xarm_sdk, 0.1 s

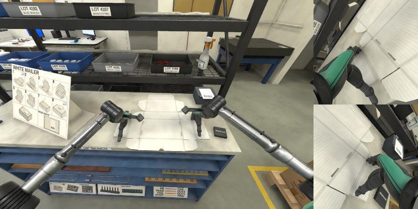R 504 -281 221, -11 -5 -99, 99 -12 -11, 96, tips 15 -12 123, 21 106 124, 5 107 126, -13 107 122, -28 104 102. L 541 92 206, -8 16 -98, -97 22 11, 96, tips 15 37 106, 21 -131 106, 4 -130 108, -13 -131 105, -30 -124 85. Base. Head -8 36. Camera 110 -12 709, 77 -11 -63, -14 -99 1
right.set_servo_cartesian([504.0, -280.5, 220.6, -173.9, 3.5, 83.2])
right.set_gripper_position(850)
right.move_thumb(15.0, -12.1, 123.0)
right.move_index(21.0, 106.4, 124.0)
right.move_middle(4.9, 107.4, 125.6)
right.move_ring(-12.5, 106.7, 121.6)
right.move_little(-28.2, 104.4, 102.2)
left.set_servo_cartesian([541.1, 92.4, 206.0, 173.5, 7.7, -103.7])
left.set_gripper_position(850)
left.move_thumb(14.9, 36.7, 106.2)
left.move_index(20.9, -130.7, 106.2)
left.move_middle(3.8, -130.5, 108.1)
left.move_ring(-12.7, -130.7, 104.5)
left.move_little(-30.4, -124.0, 84.7)
base.move(0.0, 0.0, 0.0)
head.move(-8.1, 36.0)

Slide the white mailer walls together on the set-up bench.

right.set_servo_cartesian([463.2, -269.7, 219.3, -170.4, 3.5, 83.4])
right.move_thumb(14.9, -12.0, 123.1)
right.move_index(21.1, 105.6, 124.3)
right.move_middle(5.4, 103.6, 126.4)
right.move_ring(-12.6, 106.7, 121.6)
left.set_servo_cartesian([502.6, 103.1, 208.8, 170.5, 7.9, -104.2])
left.move_thumb(14.9, 36.9, 106.0)
left.move_index(21.0, -130.1, 106.6)
left.move_middle(3.9, -130.7, 108.1)
left.move_little(-30.7, -124.8, 83.4)
